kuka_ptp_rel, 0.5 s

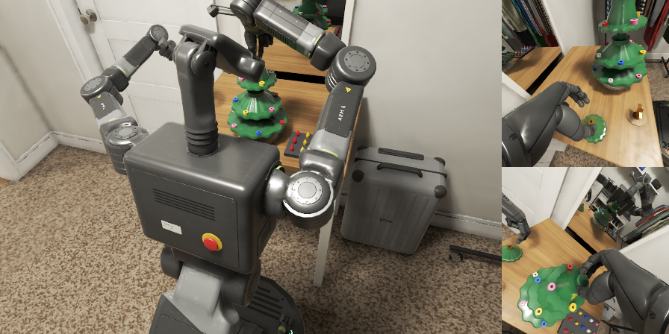R joints 118 3 -71 80 72 -97 64, 516 91 1097, 0 0 -100, 98 18 0, 22, tips 15 28 124, 24 65 125, 6 65 125, -10 43 56, -22 41 51. L joints 92 58 -69 65 122 -87 -32, 539 341 927, -32 -28 -90, -65 76 0, 44, tips 15 -17 125, 23 -76 125, 6 -76 125, -10 -40 66, -22 -40 59. Torso joints 189. Base. Camera -377 -325 1596, 63 33 -70, 40 -91 -7

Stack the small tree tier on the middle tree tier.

R: PTP_REL {A1 0.38, A2 0.18, A3 -1.29, A4 1.42, A5 0.66, A6 0.92, A7 1.15}
R: GRIP(6.9)
L: PTP_REL {A1 0.30, A2 0.12, A3 0.09, A4 0.17, A5 0.01, A6 -0.16, A7 0.20}
L: GRIP(44.5)
SET_torso({t1 -1.8})
